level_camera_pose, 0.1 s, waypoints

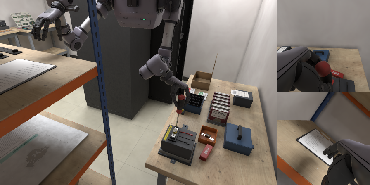R -408 212 832, -11 97 -23, -33 -26 -91, 96, tips 15 -12 123, 26 105 124, 5 106 125, -16 106 122, -40 102 103. L 201 481 687, 5 91 -42, -99 0 -11, 24, tips 18 -27 124, 22 -67 125, 5 -65 124, -12 -43 56, -28 -41 51. Base. Camera 755, 0 52 85, 100 0 0
R398553458489597477467474409096t500500500i500500500m500500500r500500500l500500500 L550620422505591458401500489024t500500500i500500500m500500500r500500500l500500500 B500500500

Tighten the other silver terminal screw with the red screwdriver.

R398553458489597477467475409096 L551621422492591459402500519010t501465485i499519493m500517492 B500499500
